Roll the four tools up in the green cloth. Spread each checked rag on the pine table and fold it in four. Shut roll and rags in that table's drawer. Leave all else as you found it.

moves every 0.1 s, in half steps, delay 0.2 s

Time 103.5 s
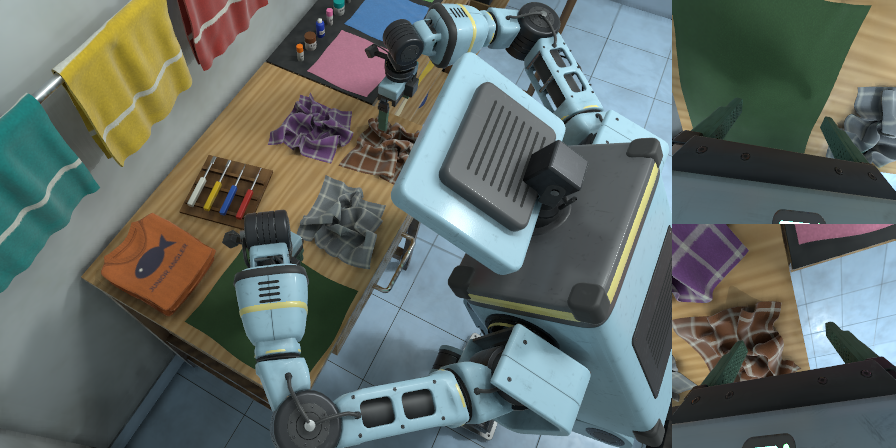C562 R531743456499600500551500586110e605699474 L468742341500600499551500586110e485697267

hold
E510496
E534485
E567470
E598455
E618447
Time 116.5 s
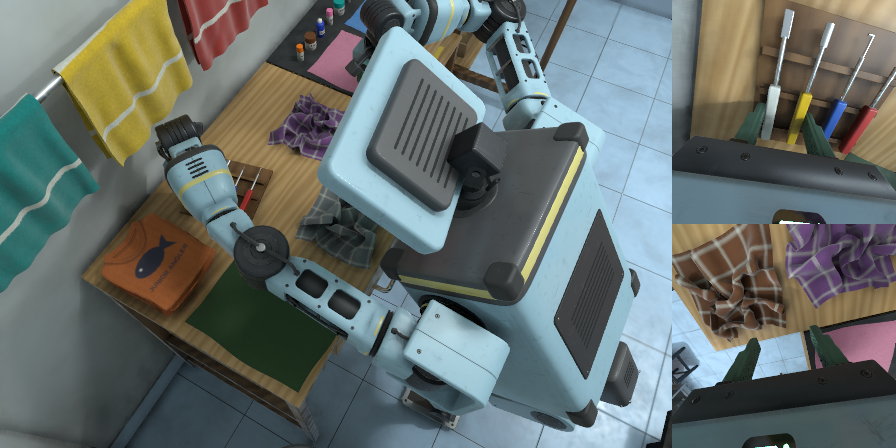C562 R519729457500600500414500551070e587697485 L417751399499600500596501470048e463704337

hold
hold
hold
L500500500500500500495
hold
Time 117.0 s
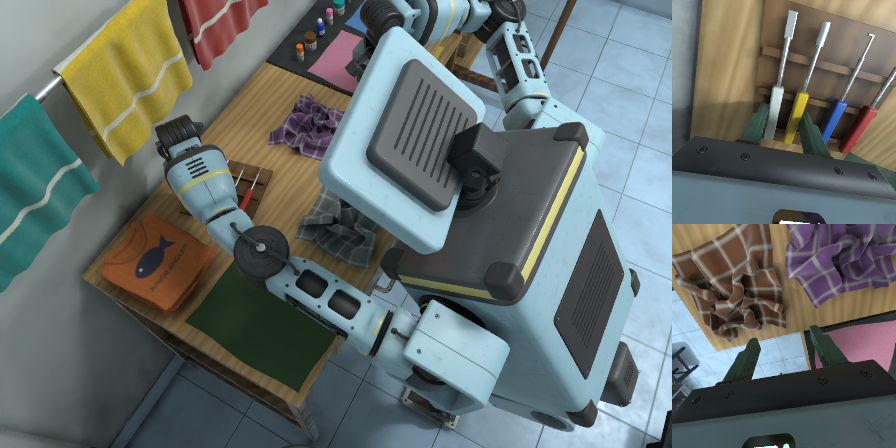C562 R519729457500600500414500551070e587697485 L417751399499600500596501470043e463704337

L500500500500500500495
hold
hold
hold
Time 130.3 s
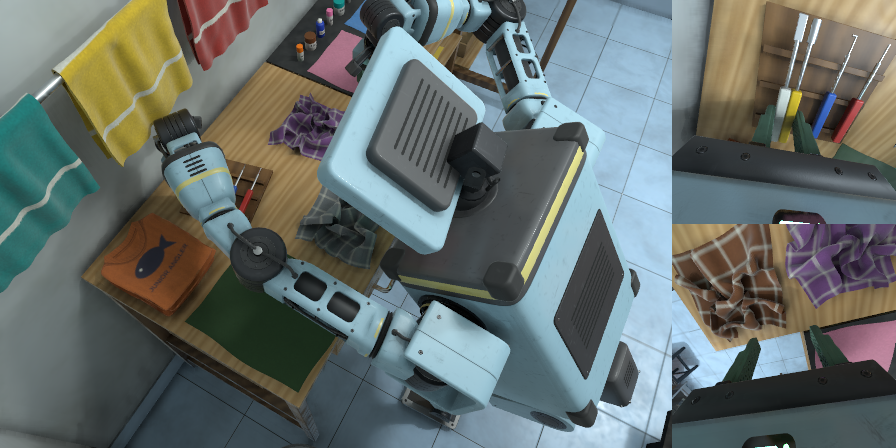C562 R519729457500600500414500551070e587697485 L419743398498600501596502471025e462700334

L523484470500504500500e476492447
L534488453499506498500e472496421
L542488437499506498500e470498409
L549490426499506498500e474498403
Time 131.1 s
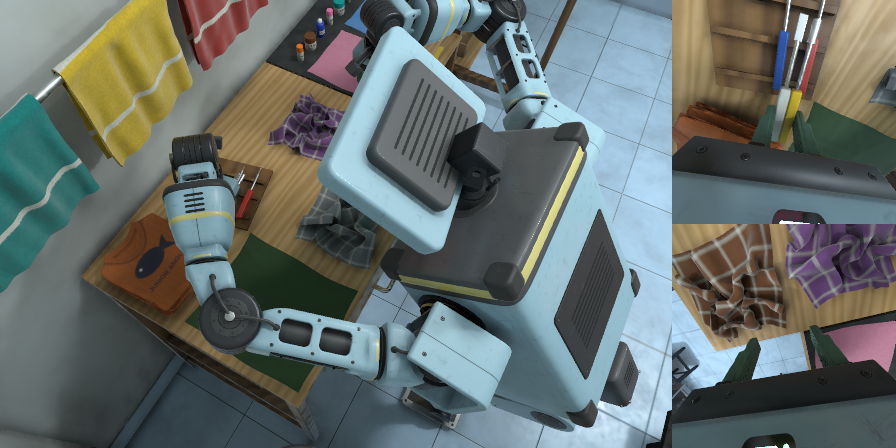C562 R519729457500600500414500551070e587697485 L436738373499600501593501464025e453697301

L529506429499506498500
L525510424499506498500
L523512421499506498500
L523516419499506498500e516506417
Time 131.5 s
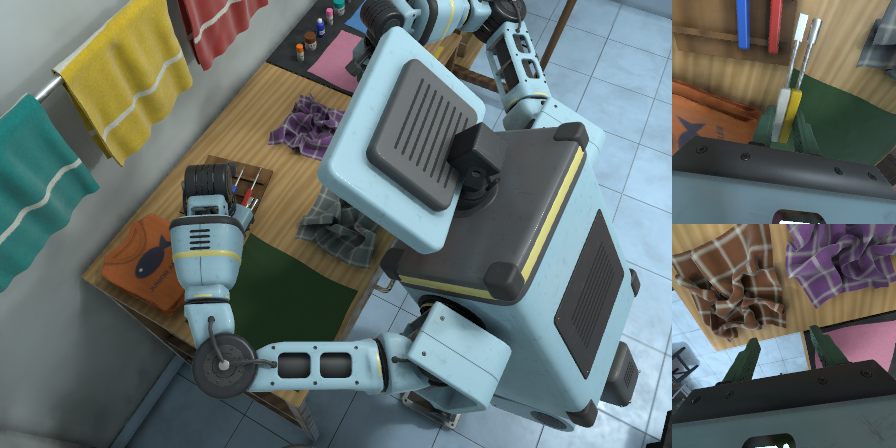C562 R519729457500600500414500551070e587697485 L442739357499600501592501460025e454700284

L523518419500508500500e521508415
L520518422498508501500
L515518428497506499500
L513516437499506498500
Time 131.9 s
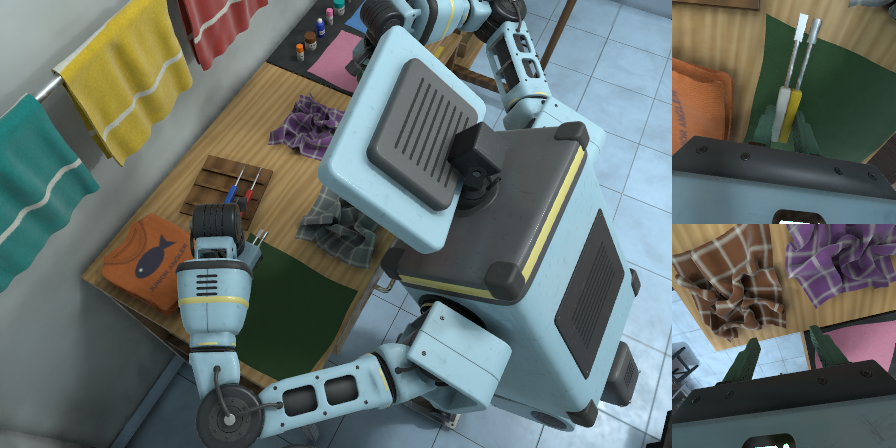C562 R519729457500600500414500551070e587697485 L447743341499600501590501456025e458702266

L510514447500506500500
L507510463500506500500
L504506477500506500500
L502502489
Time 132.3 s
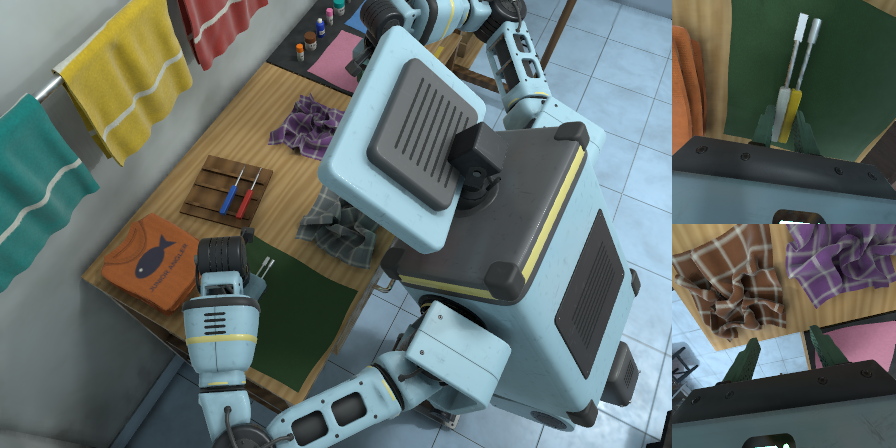C562 R519729456500600500414500551070e587697485 L449746330500600501587501452025e463705255

hold
L500500500
hold
hold
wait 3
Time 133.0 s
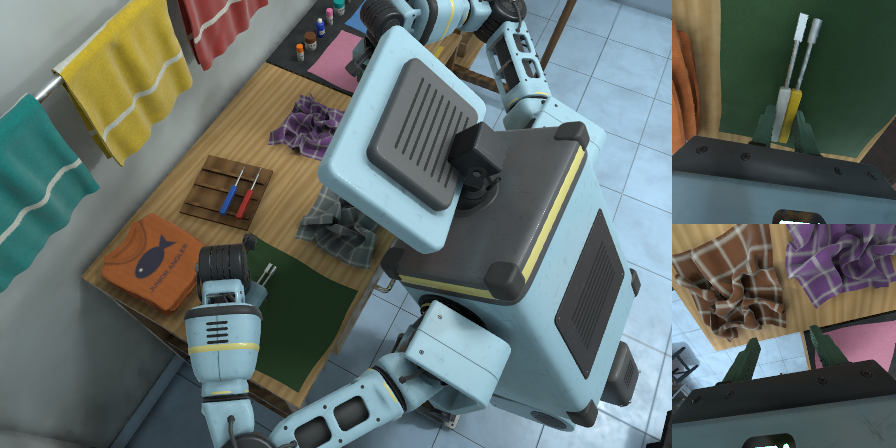C562 R519729457500600500414500551070e587697485 L449746328499600501587501450025e463705253

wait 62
L500504500
L500510500
L498518501499500498500
L498524501
L500528500
L500526500
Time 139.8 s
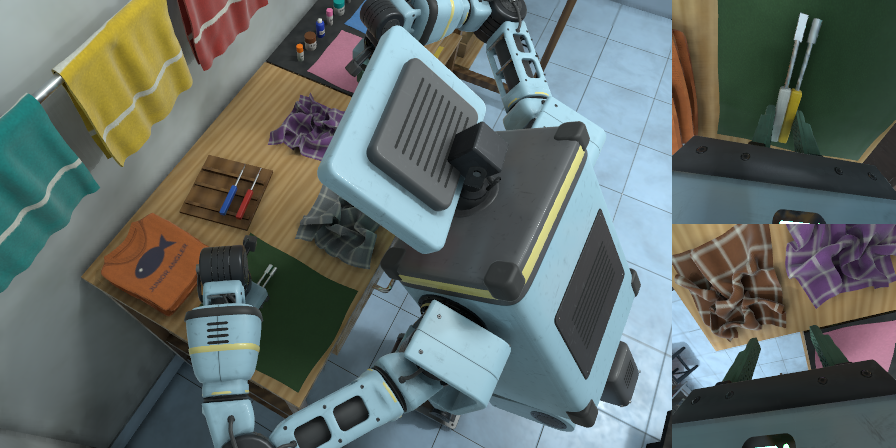C562 R519729457500600500414500551070e587697485 L449749328500600500587500450025e463706253

L500520500
L500514500498500501500
hold
hold
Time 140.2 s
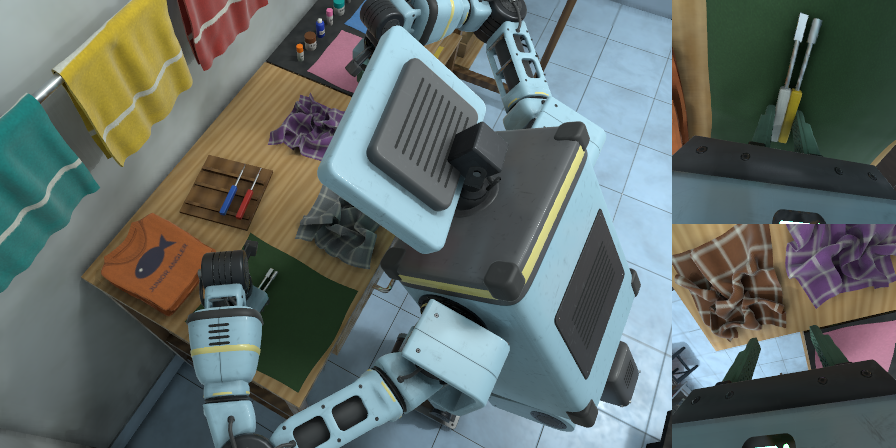C562 R519729457500600500414500551070e587697485 L449754328500600500587500450025e463708253

hold
L500504500500500500515
hold
hold
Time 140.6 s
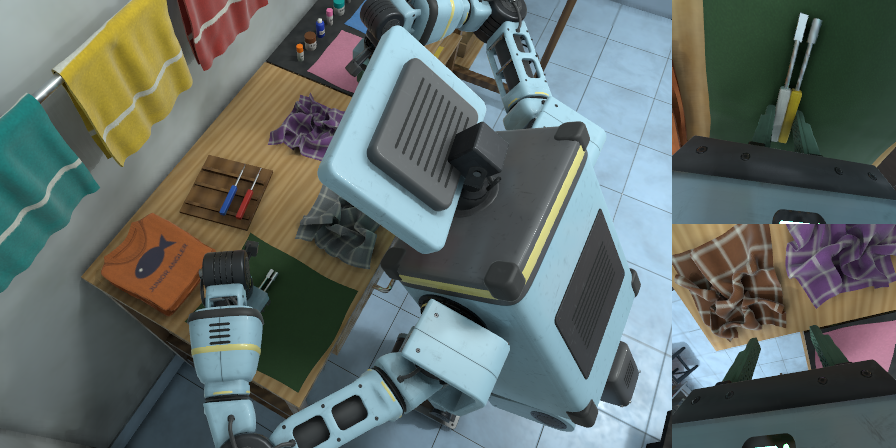C562 R519729457500600500414500551070e587697485 L449754328500600500587500450036e463708253

hold
L499498498
L499490498
L500478500500500500503
L499466503
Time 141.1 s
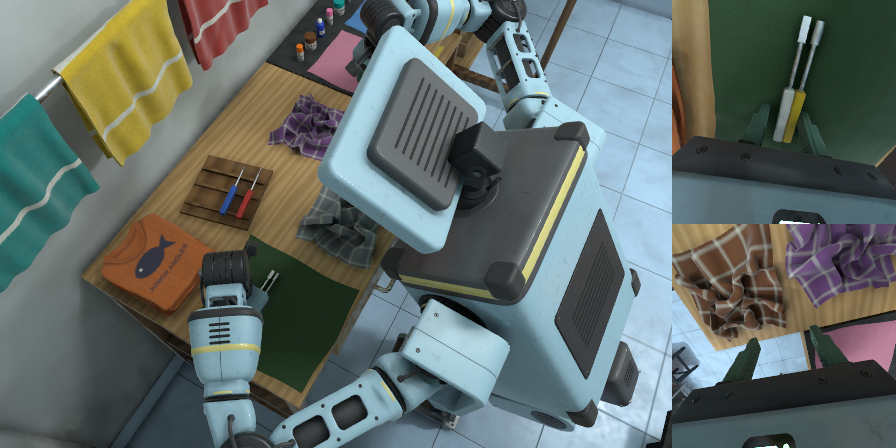C562 R519729457500600500414500551070e587697485 L449753328500600499587500450040e463708253

L499464503e499480503
L498470501
L500480500
L500492500
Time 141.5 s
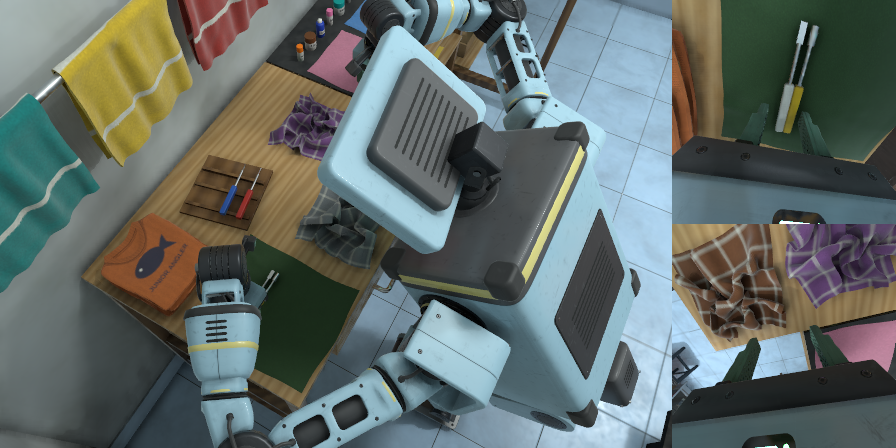C562 R519729457500600500414500551070e587697485 L449747328500600499587500450043e463705254

hold
hold
L499498509500498500505
L497494520500494500508
